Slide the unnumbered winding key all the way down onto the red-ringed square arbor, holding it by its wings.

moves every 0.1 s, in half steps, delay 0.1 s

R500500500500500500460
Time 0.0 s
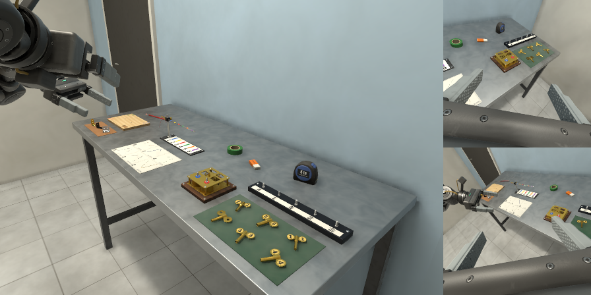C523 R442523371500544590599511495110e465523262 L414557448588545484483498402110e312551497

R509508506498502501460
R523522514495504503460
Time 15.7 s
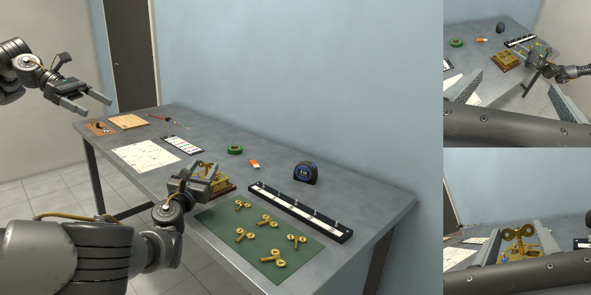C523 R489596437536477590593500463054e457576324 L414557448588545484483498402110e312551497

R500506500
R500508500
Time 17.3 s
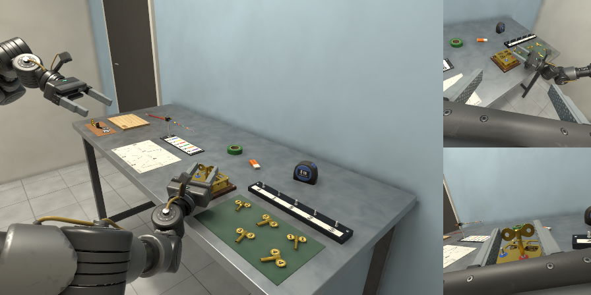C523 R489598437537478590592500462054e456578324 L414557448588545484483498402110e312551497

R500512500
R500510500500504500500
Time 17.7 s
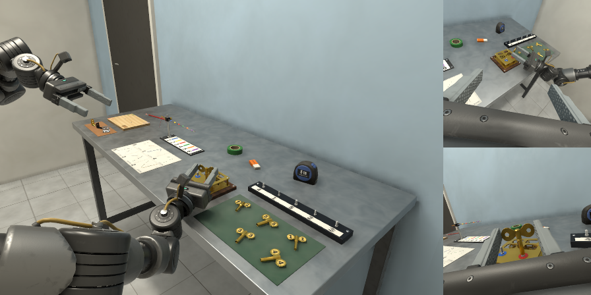C523 R489599437540477589591500459054e455580325 L414557448588545484483498402110e312551497

hold
hold
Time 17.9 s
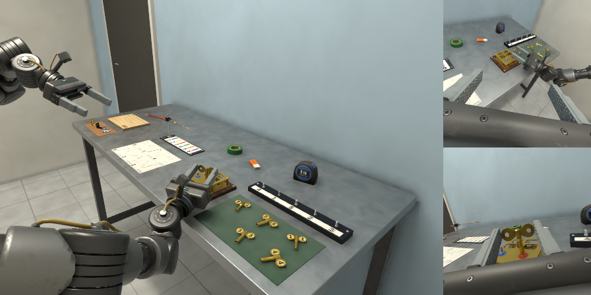C523 R489599437540476589591500459054e454580325 L414557448588545484483498402110e312551497

hold
hold
R500500500500500500500
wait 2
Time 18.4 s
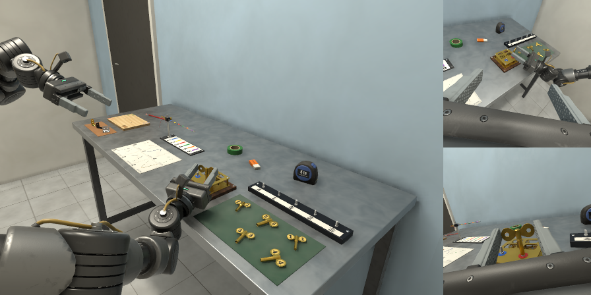C523 R489599437540476588591500459054e454580325 L414557448588545484483498402110e312551497

hold
R500500500500500500521
hold
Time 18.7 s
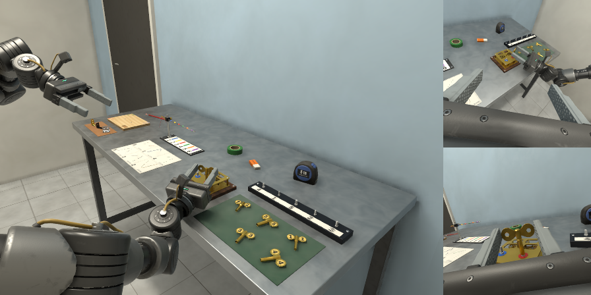C523 R489599437540476589591500459054e455580325 L414557448588545484483498402110e312551497

hold
hold
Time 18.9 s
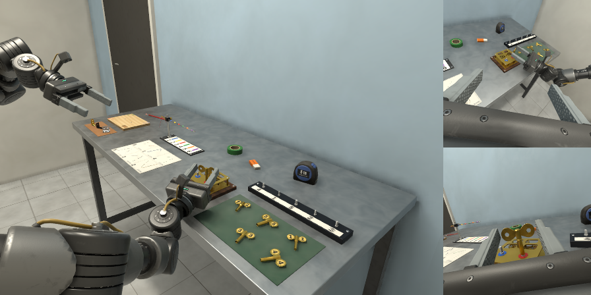C523 R489599437540476589591500459067e455580325 L414557448588545484483498402110e312551497

R499500498
R494496487498500501500
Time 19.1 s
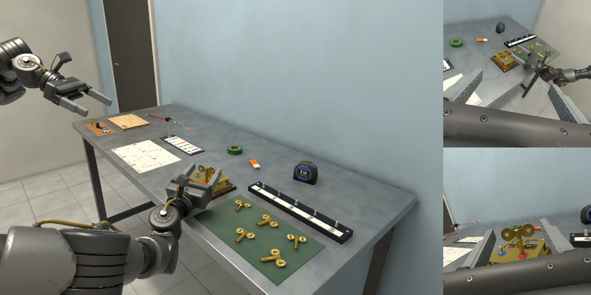C523 R489599437540476589591500459075e455580325 L414557448588545484483498402110e312551497

R487490473
R481470455
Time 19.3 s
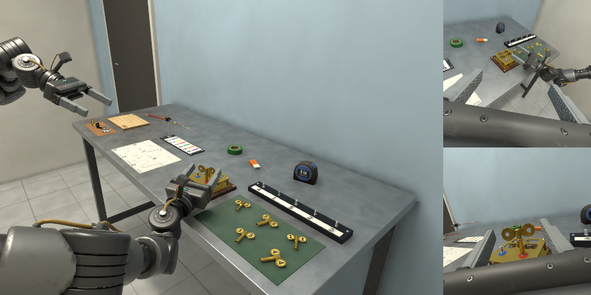C523 R489598436540477589591500459075e456578323 L414557448588545484483498402110e312551497

R476452447
R476436444
